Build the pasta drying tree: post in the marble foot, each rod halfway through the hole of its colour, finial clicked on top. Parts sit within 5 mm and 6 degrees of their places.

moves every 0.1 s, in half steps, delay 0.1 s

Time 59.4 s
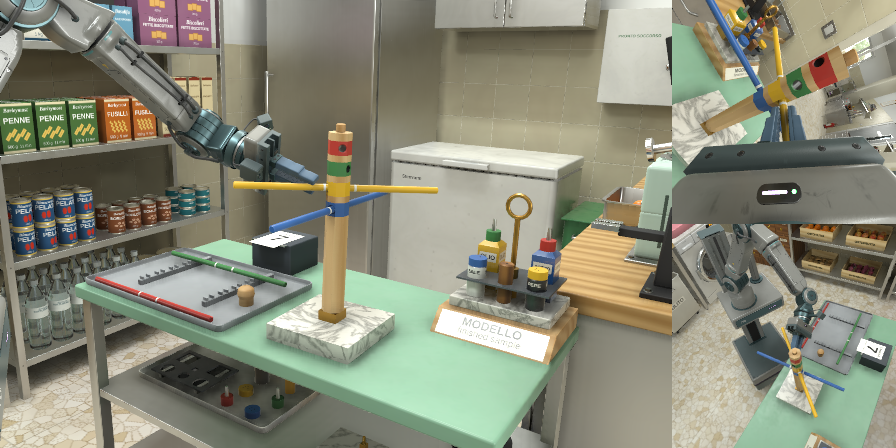C515 R496549503589532467511415449011e391477475

R496498500
hold
hold
R496498500
R494498499
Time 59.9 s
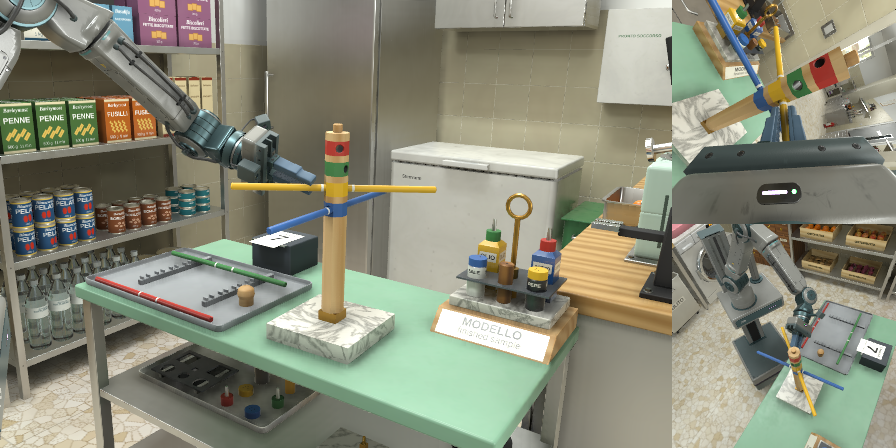C515 R495549503589532467511415448011e391476475

hold
hold
hold
R498498499500500500515
hold
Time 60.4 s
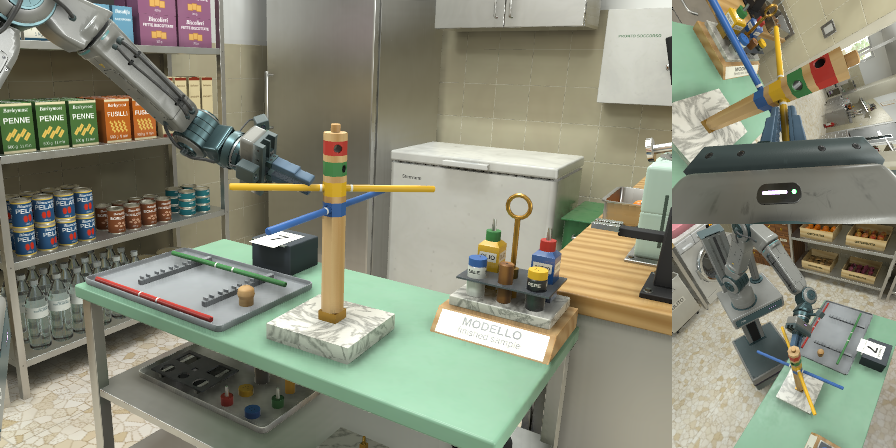C515 R495549503589532467511415448012e391476475

hold
hold
hold
hold
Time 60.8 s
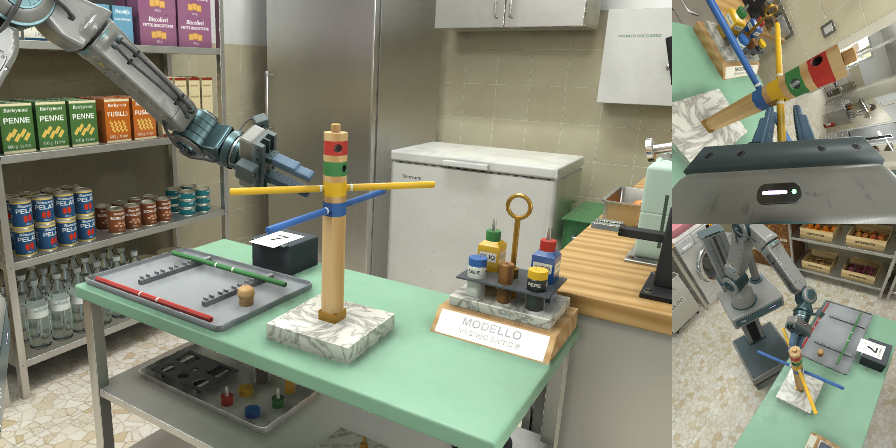C515 R494549503589532467511415448026e391476475

hold
hold
hold
hold
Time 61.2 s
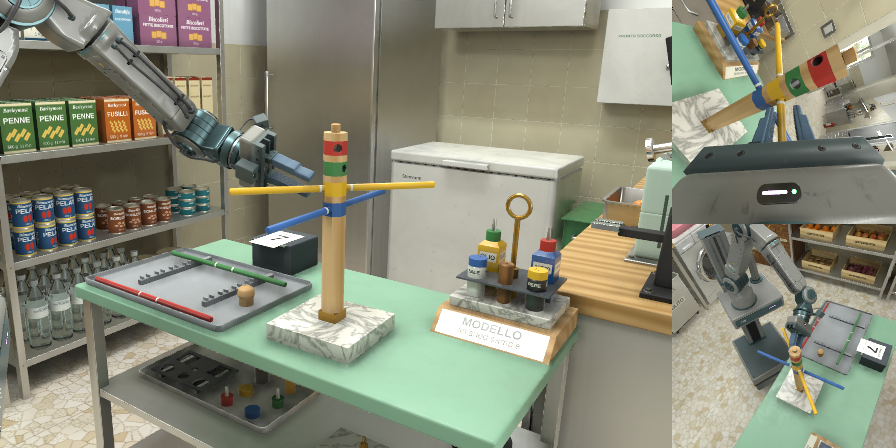C515 R494549503589532467511415448026e391476475

hold
hold
hold
R487492516
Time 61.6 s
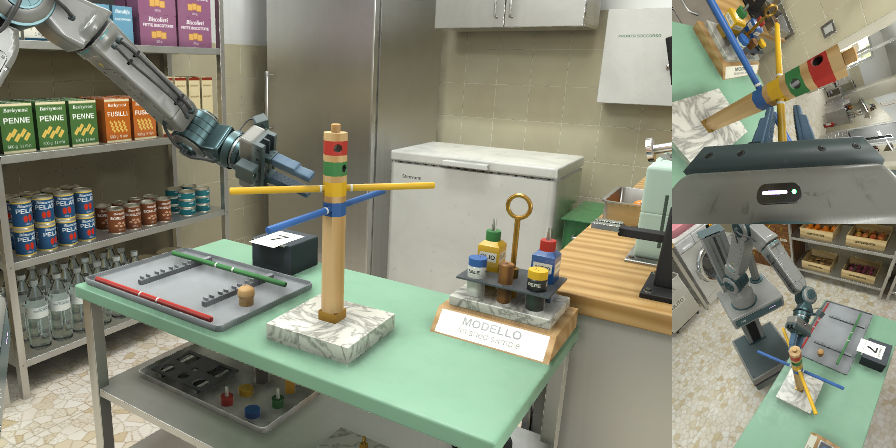C515 R494549503589532467511415448026e391476475

R472486535503502499500
R458496559511508497500e484510528
R452512574520514497500
R450530586525518496500
